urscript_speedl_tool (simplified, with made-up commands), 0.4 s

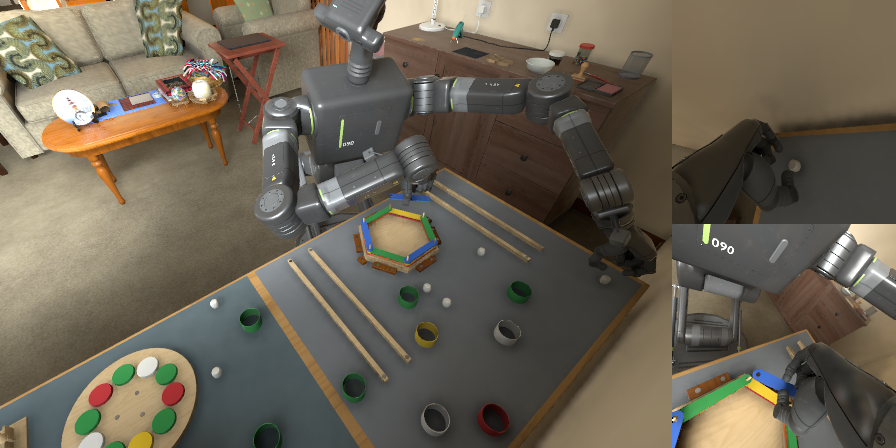R 176 558 652, 0 100 0, 39 0 92, 4, tips 16 32 106, 18 58 107, 7 45 64, -10 42 58, -22 42 52. L 605 602 437, 0 100 0, -93 0 36, 17, tips 17 -25 107, 17 -69 108, 7 -43 74, -10 -40 66, -21 -39 60. Base. Camera 637, -2 70 71, 100 3 0

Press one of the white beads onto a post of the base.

right: speedl(in_tool([0.003, 0.001, 0.066, 0.08, 0.12, 0.07]), a=5)
right: rq_move(255)
right: set_thumb([0.002, 0.003, -0.001])
right: set_index([0.001, -0.004, 0.001])
right: set_middle([0.000, 0.000, 0.000])
right: set_ring([0.000, 0.000, 0.000])
right: set_little([0.000, 0.000, 0.000])
left: speedl(in_tool([0.000, 0.000, 0.065, 0.00, -0.02, 0.00]), a=5)
left: rq_move(210)
left: set_thumb([0.000, 0.000, 0.000])
left: set_index([0.000, 0.000, 0.000])
left: set_middle([0.000, 0.000, 0.000])
left: set_ring([0.000, 0.000, 0.000])
left: set_little([0.000, 0.000, 0.000])
set_base([0.000, 0.000, 0.000])
